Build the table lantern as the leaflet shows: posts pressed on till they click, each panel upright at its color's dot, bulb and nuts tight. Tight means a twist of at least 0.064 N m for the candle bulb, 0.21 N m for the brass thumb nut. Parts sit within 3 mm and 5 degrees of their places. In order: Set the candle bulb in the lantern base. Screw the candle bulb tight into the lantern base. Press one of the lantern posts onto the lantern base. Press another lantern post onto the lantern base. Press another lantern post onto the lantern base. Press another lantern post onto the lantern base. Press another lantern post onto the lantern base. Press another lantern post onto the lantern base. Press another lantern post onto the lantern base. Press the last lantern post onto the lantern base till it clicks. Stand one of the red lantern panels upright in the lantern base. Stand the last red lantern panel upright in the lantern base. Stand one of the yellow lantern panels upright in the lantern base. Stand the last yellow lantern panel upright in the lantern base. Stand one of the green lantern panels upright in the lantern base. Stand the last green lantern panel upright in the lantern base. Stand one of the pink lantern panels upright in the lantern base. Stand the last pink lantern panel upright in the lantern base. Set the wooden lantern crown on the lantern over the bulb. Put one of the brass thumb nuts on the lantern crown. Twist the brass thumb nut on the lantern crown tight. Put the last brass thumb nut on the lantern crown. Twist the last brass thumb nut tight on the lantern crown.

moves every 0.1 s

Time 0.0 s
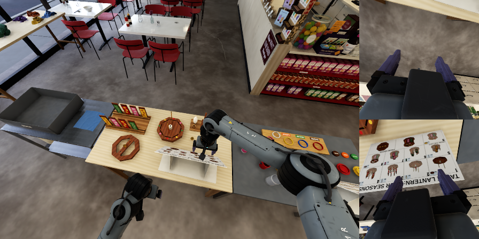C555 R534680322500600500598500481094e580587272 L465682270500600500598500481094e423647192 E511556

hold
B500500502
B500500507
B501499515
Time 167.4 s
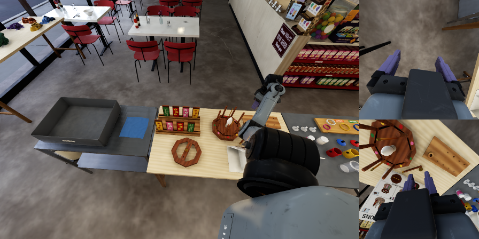C555 R632681401500600500580500559029e583638327 L459690207483598507541500591094e523652134 E434555

B451483500
B445480500
B441479500
B439478500
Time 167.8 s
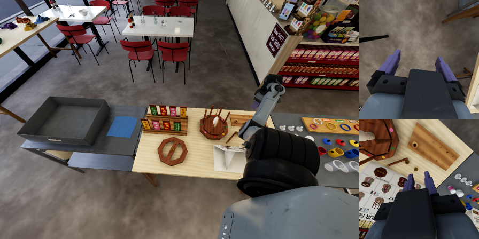C555 R631675400500600500580500560029e581632325 L459685204483598507540500592094e522646132 E434555

B438478499
B438478499
B439478500
B442479500
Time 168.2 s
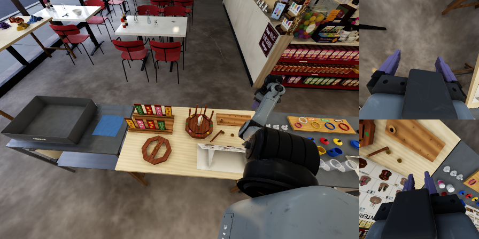C556 R631678400500600500580500560029e581634325 L459687204483598507540500592094e522648132 E434555

B446481500
B452483500
B458485500
B465488500
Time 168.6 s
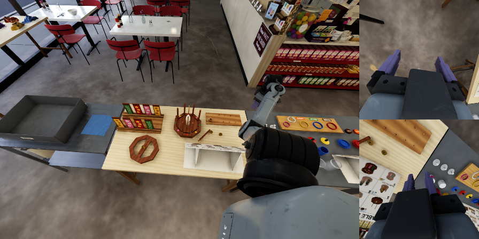C555 R629676403500600500580500560029e581632328 L458685207483598507540500592094e522647134 E434555

B474491500
B483494500
B492497500
hold
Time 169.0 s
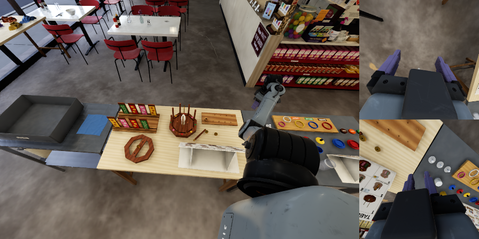C555 R631673400500600500581500559029e584629325 L457682206483598507541500591094e522644133 E434555

hold
hold
hold
hold
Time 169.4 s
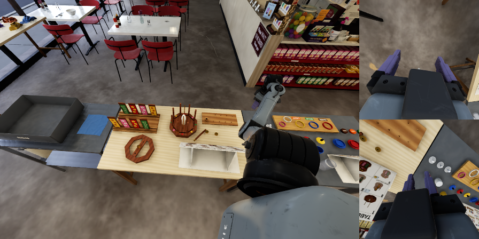C555 R631673400500600500581500559029e584629325 L457682206483598507541500591094e522644133 E434555

hold
R495510498500502500500
R490520495499505499500
R485529492497511498500
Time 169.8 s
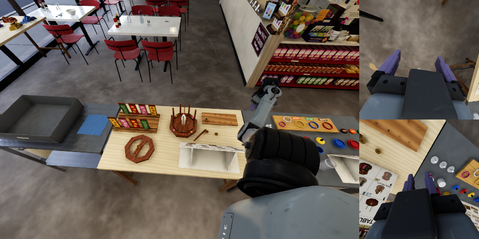C555 R628679398501600499584500554029e583631323 L457682206483598507541500591094e522644133 E434555

R482532490496516498500
R479533490496517498500
R477532491496517498500
R475531491496518499500
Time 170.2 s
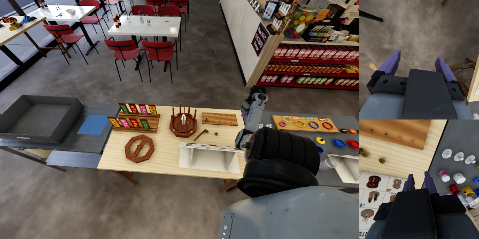C555 R619693394503600491595500530029e579636318 L457682206483598507541500591094e522644133 E434555

R473529491496518499500
R471527491495517499500
R469526491495517500500
R467524492496518500500
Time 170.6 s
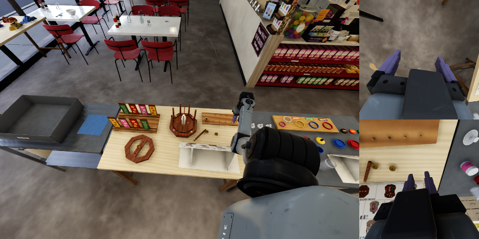C555 R605705390500599484600500503029e574639315 L457682206483598507541500591094e522644133 E434555

R465521492496518500500
R463519493495517500500
R462517494495517501500
R462514495495518502500
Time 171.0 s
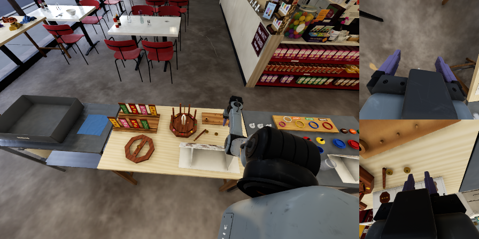C555 R589714387494597477597500475029e567641315 L457682206483598507541500591094e522644133 E434555

R461513494495518502500
R460512495496517501500
R459511496496517502500
R459510496496517503500
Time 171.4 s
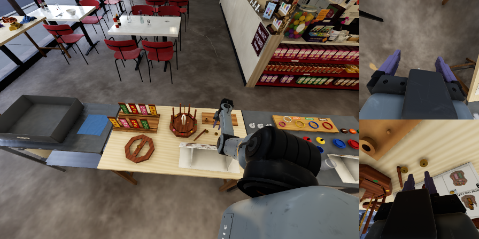C555 R571719385485595473587500450029e559642316 L457682206483598507541500591094e522644133 E434555

R459509497496518503500
R459509497496518503500
R460509498497516503500
R466509498498510502500
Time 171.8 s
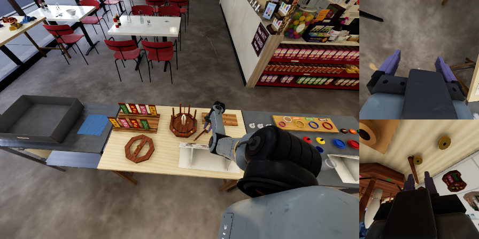C555 R553723384474593474572500430029e550642316 L457682206483598507541500591094e522644133 E434555

R474507498499504501500
R486503500
hold
hold
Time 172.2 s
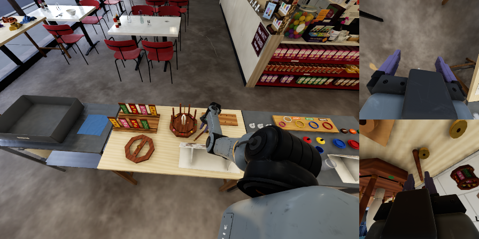C555 R548724384473593474570500429029e546641316 L457682206483598507541500591094e522644133 E434555

hold
hold
hold
R500507500
R500515500
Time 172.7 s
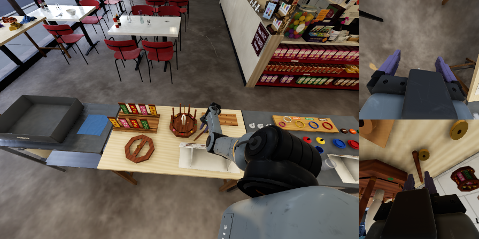C555 R548727384473593473570500429029e546641317 L457682206483598507541500591094e523644133 E434555

R500518500
R500517500
R500516500
R500514501
